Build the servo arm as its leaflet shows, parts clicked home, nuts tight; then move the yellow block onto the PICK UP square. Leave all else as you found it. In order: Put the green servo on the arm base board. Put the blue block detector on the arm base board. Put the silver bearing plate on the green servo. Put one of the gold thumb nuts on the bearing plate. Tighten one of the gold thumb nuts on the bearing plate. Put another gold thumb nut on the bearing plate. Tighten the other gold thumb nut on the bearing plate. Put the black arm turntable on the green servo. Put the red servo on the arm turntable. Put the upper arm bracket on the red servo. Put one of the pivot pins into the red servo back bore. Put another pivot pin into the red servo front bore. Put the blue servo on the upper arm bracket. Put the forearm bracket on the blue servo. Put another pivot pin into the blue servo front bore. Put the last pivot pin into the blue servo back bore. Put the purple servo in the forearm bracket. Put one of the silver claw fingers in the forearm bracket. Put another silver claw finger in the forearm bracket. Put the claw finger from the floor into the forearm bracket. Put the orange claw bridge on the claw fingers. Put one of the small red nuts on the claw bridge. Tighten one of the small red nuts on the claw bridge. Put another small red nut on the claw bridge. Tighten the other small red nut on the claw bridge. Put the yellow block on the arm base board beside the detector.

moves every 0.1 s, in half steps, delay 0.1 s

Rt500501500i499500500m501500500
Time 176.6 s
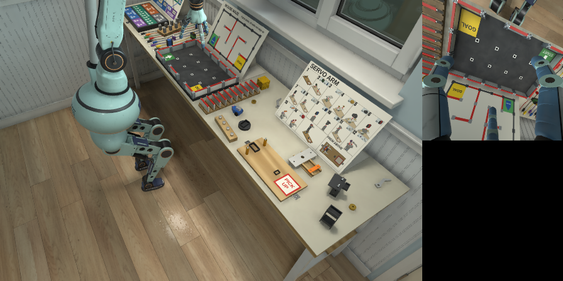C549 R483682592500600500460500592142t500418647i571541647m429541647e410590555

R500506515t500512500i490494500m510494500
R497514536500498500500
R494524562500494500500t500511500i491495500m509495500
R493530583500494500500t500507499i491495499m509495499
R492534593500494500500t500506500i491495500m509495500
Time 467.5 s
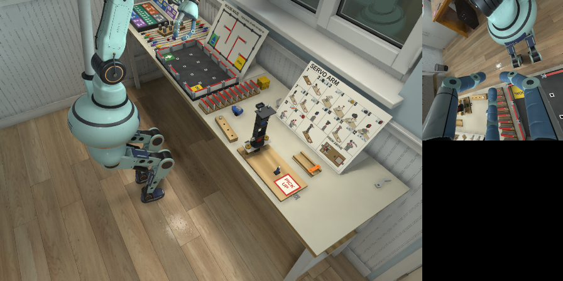C549 R464660556462573443529568568029t500477646i520511647m480511647e421594540

hold
hold
hold
hold
hold
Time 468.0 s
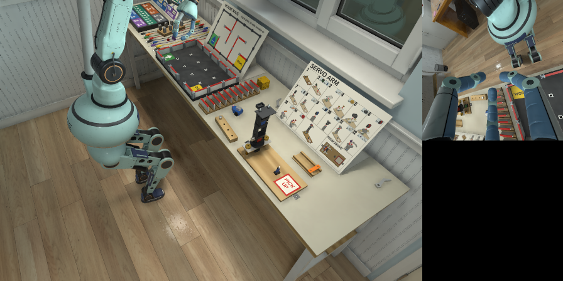C549 R464660557462573443529568568029t500477646i520511647m480511647e420594541

hold
hold
R512514484497506490500
R528530465494512479500
R542544447491518467500
R550554439491522459500
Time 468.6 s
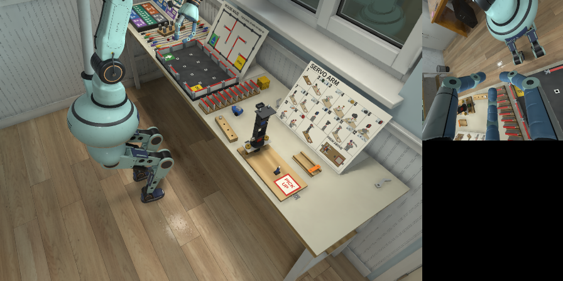C549 R467664553465575444537566565029t500477646i520511647m480511647e420594540

R553558434492524456500
R554558432492524455500
R556560433494524454500
R555560433496526454500
R554560432496526454500
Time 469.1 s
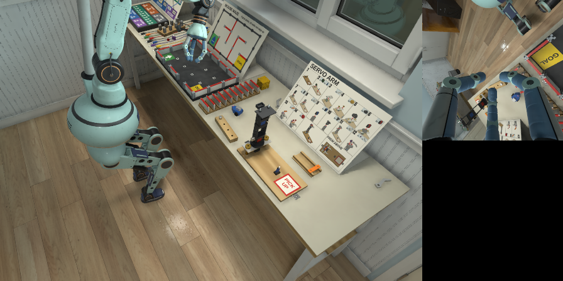C549 R482680536483581444573548548029t500477646i520511647m480511647e420593537

R556558431498526453500
R556560431500526454500
R556560431500526454500
R556560433502526454500
R555560433504526453500
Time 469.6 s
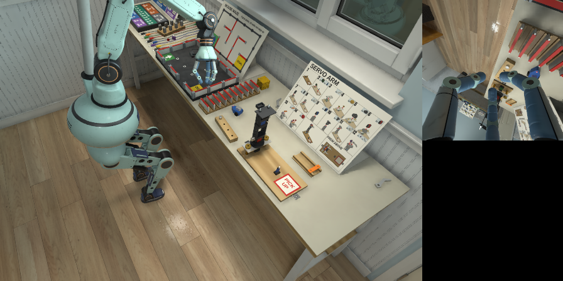C549 R496695519501584445595517527030t500477646i520511647m480511647e426595535

R554558432506526455500
R553558434507524457500
R540554450505518465500
R527550468504512476500
R514548484
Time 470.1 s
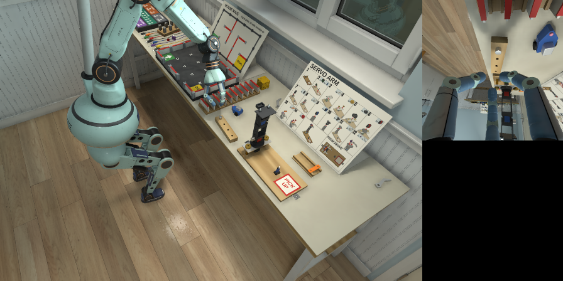C549 R512712500521582447597476501029t500477646i520511647m480511647e436600532

R505546495
R502530499499500498500
hold
hold
hold
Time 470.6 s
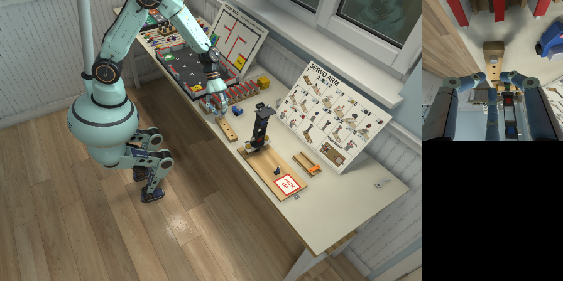C549 R514721498524581447596470498029t500477646i520511647m480511647e442604531

hold
R501522504
R502542506
R503542505
R502532501
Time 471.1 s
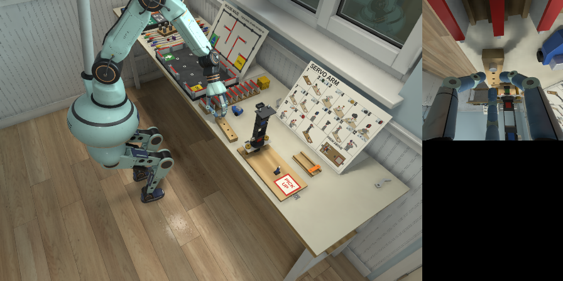C549 R514726499524581447596471498029t500477646i520511647m480511647e445606532

R500518500
hold
hold
Rt500505501i494497500m505497500
Rt500503500i498499499m502499499
Rt500504498i493496497m506497497
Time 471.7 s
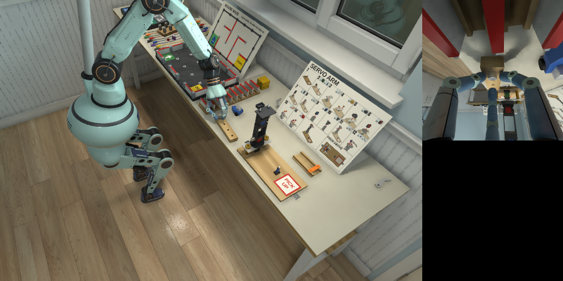C549 R514730499524581447596470498028t500478646i519511647m481511647e448608532

Rt500507497i490494496m509495496
hold
Rt500497502i503502502m500500503
Rm499501503
Rt500496501m499501503
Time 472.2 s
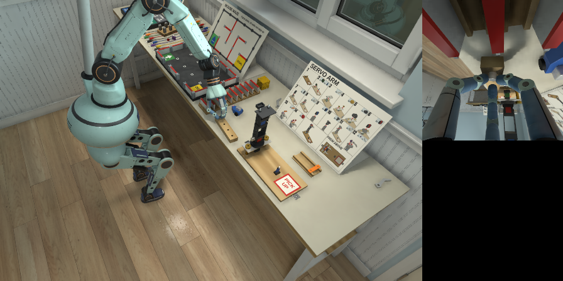C549 R514730499524581447596470498012t500483645i511509645m490506643e448608532

Rt500502499i498498499m500500499
Rt500506498i493495497m505497497
Rt500508497i490494496m506496496
Rm505497497
Ri495495497
